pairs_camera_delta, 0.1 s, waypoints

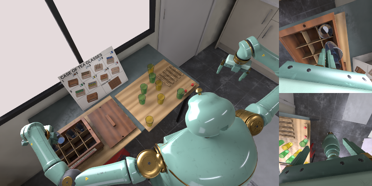R 507 -102 913, 4 51 86, 89 37 -26, 110. L -475 272 916, 3 47 88, -17 -87 46, 5. Base. Camera 1066, -5 -52 -85

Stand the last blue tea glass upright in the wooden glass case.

R: position x=+1 y=+0 z=+0 rotation rx=-0.2 ry=-0.4 rz=-0.5 | L: position x=+3 y=+33 z=+55 rotation rx=+0.8 ry=+0.3 rz=-0.2 grip=-5 | base forward=+0 left=+0 turn_left=+0.0
